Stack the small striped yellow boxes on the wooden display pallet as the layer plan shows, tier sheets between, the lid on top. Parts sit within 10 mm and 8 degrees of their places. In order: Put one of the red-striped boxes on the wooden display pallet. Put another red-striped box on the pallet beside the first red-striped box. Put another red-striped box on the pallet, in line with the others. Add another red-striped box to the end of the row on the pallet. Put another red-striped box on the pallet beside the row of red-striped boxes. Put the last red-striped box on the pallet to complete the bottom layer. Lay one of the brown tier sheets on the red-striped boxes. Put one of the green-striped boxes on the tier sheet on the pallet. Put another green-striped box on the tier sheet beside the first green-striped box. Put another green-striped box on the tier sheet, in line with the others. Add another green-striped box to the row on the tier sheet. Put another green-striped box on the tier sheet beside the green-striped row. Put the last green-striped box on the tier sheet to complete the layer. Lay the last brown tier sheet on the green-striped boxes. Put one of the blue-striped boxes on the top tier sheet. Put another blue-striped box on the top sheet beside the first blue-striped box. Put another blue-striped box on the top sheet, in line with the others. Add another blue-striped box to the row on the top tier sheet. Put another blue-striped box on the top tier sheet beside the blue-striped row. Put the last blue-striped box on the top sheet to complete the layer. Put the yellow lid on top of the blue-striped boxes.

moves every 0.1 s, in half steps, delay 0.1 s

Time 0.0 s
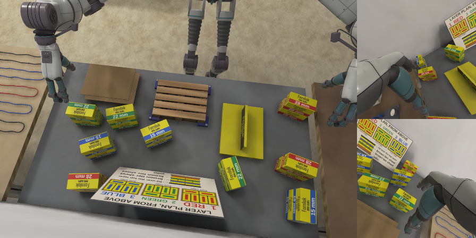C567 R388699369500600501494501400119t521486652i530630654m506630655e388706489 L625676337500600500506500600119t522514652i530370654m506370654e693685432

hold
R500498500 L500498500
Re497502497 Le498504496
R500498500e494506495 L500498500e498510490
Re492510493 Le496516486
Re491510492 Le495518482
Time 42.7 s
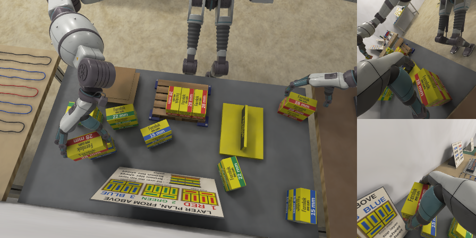C567 R423691306518587454408499461118t522492652i530633651m506627654e386659441 L634719365491597476593499462119t522523647i530361648m506360649e713671461

R563534592501458498500t498518502e463522585
R564534591501458498500e468520579
R564534591501458498500e471520581
R564534591501458498500e475516577
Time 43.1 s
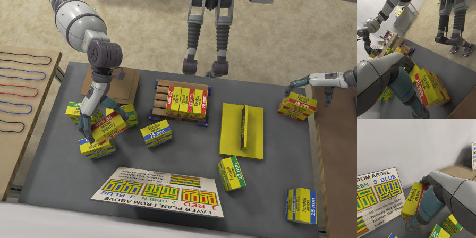C567 R438698327532587463425499433118t521492652i530633651m506627654e377664462 L634720365491597476593499462119t522523647i530361648m506360649e713671461

R564534591503458497500
R564534591503458497500
R562534590500460497500t498517502i500478506m501482501
R562534590500460497500
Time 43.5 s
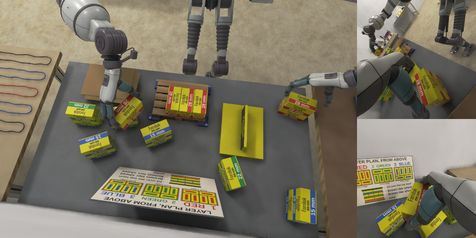C567 R452705346541587474447499415118t521492652i530634651m506627654e373667476 L634719365491597476593499462119t522523647i530361648m506360649e713671461

R562540587503460497500
R559548581501462498500
R553560573501464498500
R547570565501468498500
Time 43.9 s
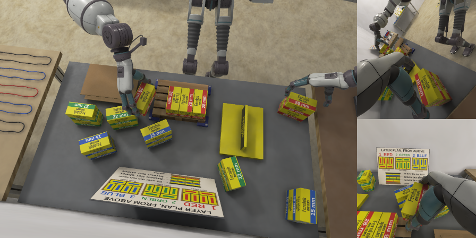C567 R464714364547587486471499404118t521492652i531634651m507627654e372670486 L634719365491597476593499462119t522523647i530361648m506360649e713671461

R539572553503476497500
R531568541501482498500
R522554530501486498500
R513536519501490498500
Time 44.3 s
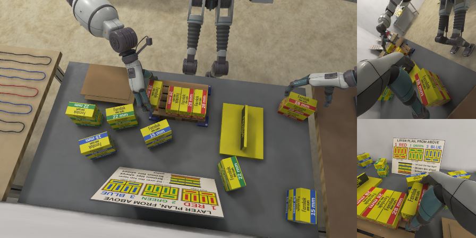C567 R471728373549587493485500401118t521492652i531634651m507627654e372672490 L634719365491597476593499462119t522523647i530361648m506360649e713671461

R505518510t499516502i499476506m499482501
R502506504
hold
hold
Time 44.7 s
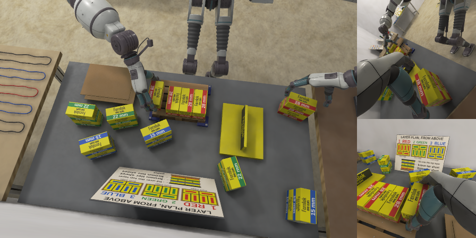C567 R472730375549587494487501401118t521492652i530634651m506627654e372672490 L634719365491597476593499462119t522523647i530361648m506360649e713671461

hold
R503506500 L502506501
R507512501498498499500 L503514503
R514522502 L505530504502500501500
R520530502497498500500 L505540504
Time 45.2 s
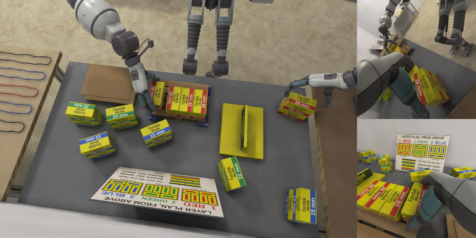C567 R473732375550586494488500401118t521492652i530634651m506627654e372672490 L634721365491597476593499462119t522523647i530361648m506360649e713671461

R523536501 L503548503
R521532500 L500550500
R514524499e502500480 L500540500
R504512498 L500524500
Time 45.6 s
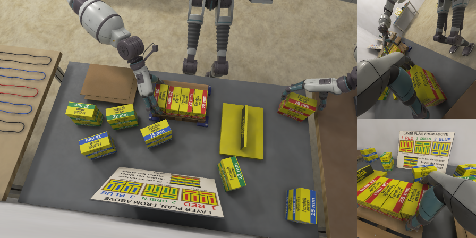C567 R478739375550586494489499401118t521492652i530634651m506627654e372674486 L635731366491597477593500462119t522523647i530361648m506360649e714673462

Rt499515502i499475506m500481501 L500510500499500502500
hold
R500500500 L500500503
R500500500
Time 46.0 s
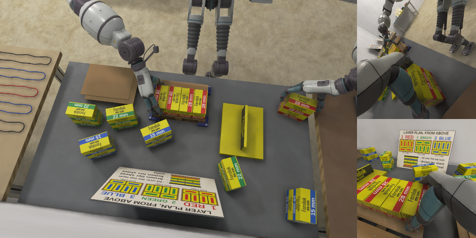C567 R478740375550586494489499401118t521491652i530633651m506627655e372674485 L635733366490597476593500462119t522523647i530361648m506360649e714673462

R500500500t499510502i499482505m500486501 L500500500t500499500i500501501m500502501
R500500500t500504501i500494502m500495501 L500502500t500495502i500505503m500506503
R500502500t500501500i500501500m500501500 L500504500t500492505i500508505m500509505
Rt500502501 L500506500t500490505i500510505m500510504
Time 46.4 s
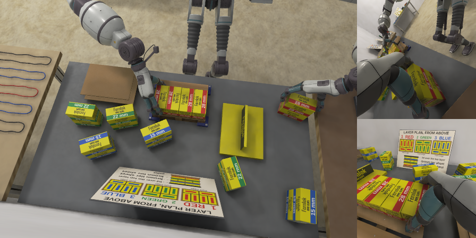C567 R478740375550586494489499401119t522489652i530636650m506628655e372674485 L635734366490597476593500462119t521519649i530364651m506366652e714673462

Rt499501500i500499500 L500506500i500502500m500510502
Rt499501501i500498500m500500501 Lt500500499m500510500
Rt499501501i500500499m500502500 Lm499511500
Rt500497499i500506495m500506497 Lt501492503i500505502m500501501
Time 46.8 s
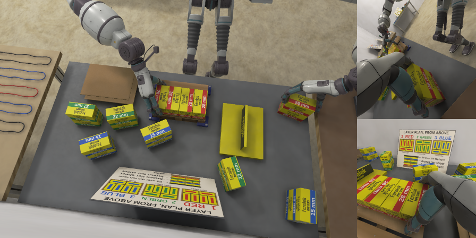C567 R478740375550587494489500401119t521484651i530637649m506631655e372674485 L635734366490597476593500462119t521519649i530366651m506377654e714673462

R500500500t500492496i500511491m500510494 L501504498t501478506i500512504m500503501
R500488497t500490494i500511492m500509494 Lt501466507i500518505m500507501
R500470494t500493495i500505497m500504497 Lt501465506i500520505m500511501
R495444496502502501500t500499499i500500501 Lt501469505i499521505m500512501
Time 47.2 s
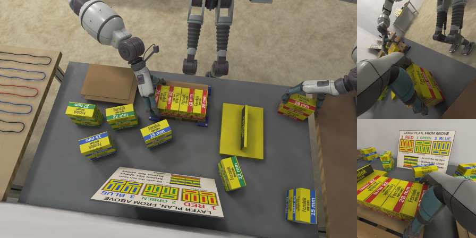C567 R478737374550586494489499401119t522475646i530649640m506640648e372673485 L635734366490597476593500462119t520513652i530368652m506375655e714673462

R489426501503504503500i500497503m500499501 L497504500
R478424507506506502500t500502501 L493496502
R465434512510510504500i500497502 L483486504
R450448515514516505500i500497502 L466468508
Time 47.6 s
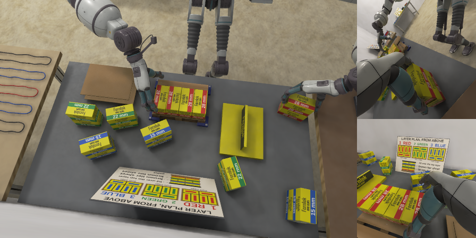C567 R473723375548588495484503401119t522477647i530645643m506640649e372671489 L634733366490597477593501462119t521513651i530369652m506375655e714673462

R439458518517520505500t501500500i500497502 L447456512500498500500
R431470521520522504500t500499500i500497502 L426454518500496500500
R426480523522522506500t499500500i500497502 L409462521500494500500e494492473
R425488522523522504500t499500500i500497502 L397470524500494500500
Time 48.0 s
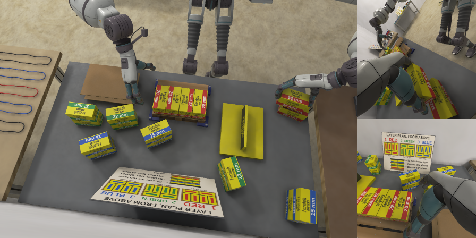C567 R459716380545589500469515406119t522477647i530641646m506640649e371670497 L620725369491597476594500465119t521513651i529369652m506375655e713672458

R425496522521524503500i500497502 L391476524
R423504521523526501500 L390482526500496503500
R425512522523526501500 L390482526500494503500
R423514521524526500500 L388482527499494502500e475496435
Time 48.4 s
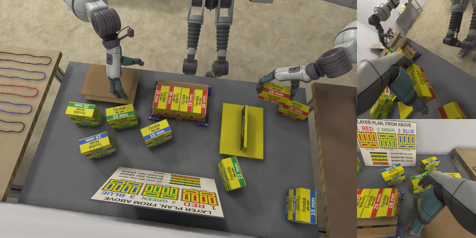C567 R444716384545589505453529417119t521477647i530639648m506640649e372670503 L597721374492597476595500468119t521513651i529369652m506375655e709673447

R425516522524526497500 L387482526499494502500e470494428
R422516522522526496500 L387482526e464492423
R422514522521526494500e502504525 L387480526500496503500e455490418
R424516523522526493500 L388482527502494501500e449488413
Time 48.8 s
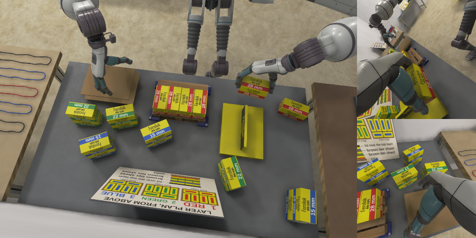C567 R429719389549586511440543433119t521477647i530639648m506640649e372670509 L574717380493597476596500472119t521513651i529369652m506375655e701671431

R424516523522526493500 L388484527500494503500t500471504m501512500e440490410
R422518525521528492500 L387484526499494502500e439488409
R424518523519528490500 L387488526499494502500e426488406
R422514525519528487500 L387488526e417484406
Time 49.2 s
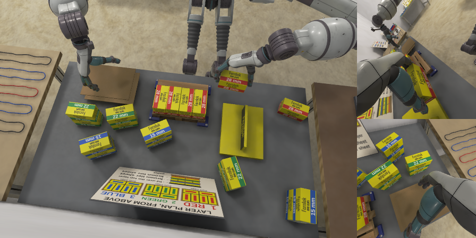C567 R415722394557582512432554450119t521477647i530639648m506640649e372672512 L554715385495597476597500476119t521512652i530368652m506375655e692669417

R422516525519528487500 L388492527499496502500e412486409
R422516525518530486500 L387496526500494503500e404486413
R424520526518530486500 L387498526500494503500e393486416
R424522526516530485500 L387500526499494502500e389486421
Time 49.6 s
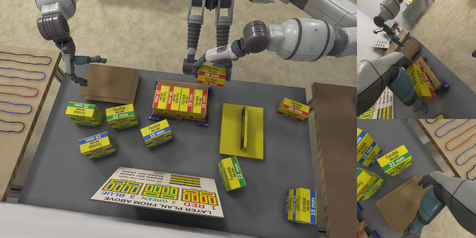C567 R398725399568573509431568476119t521477647i530639648m506640649e373673518 L528714391495597476598500481119t521512652i530368652m507375655e668665393

R424528526515530483500 L387504526499494502500e383490427
R424534526513530482500 L390512526e384498435
R428542527510528482500 L395520522499496502500e384510444
R439542524508524485500 L404534522499496502500e392522453
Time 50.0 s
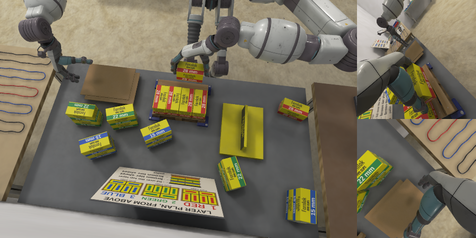C567 R383732405578562500438578497119t521477647i530639648m506640649e374673521 L505716396497597475599499484119t521512652i530368652m507375655e643663380

R452536519506520490500 L412546518499496502500e400530463
R467526511504516493500 L431552514499496502500e422534474
R479516506504510495500 L450548509t499473504m500513501e446536482
L469538508e463530491
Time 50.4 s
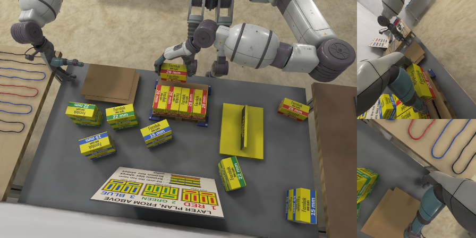C567 R375737407582557493443582506119t521477647i530639648m506640649e374673522 L491725399497597475599499487119t521512652i530368652m507375655e629668374

L482524503e477520496
R502500501499500502500 L492510501e494510498
Le497506500
hold
